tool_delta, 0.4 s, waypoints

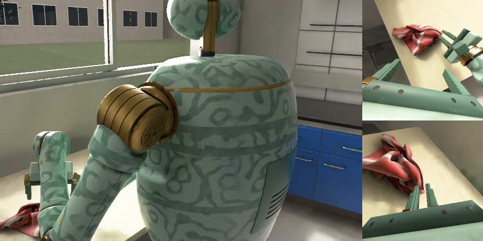R -364 611 1128, -73 51 46, -3 -70 72, 17. L -372 501 953, -22 88 43, 94 8 33, 110. Base. Camera 684, 1 27 96, 100 -3 0

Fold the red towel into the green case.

R500500537 L500500500 B500500500
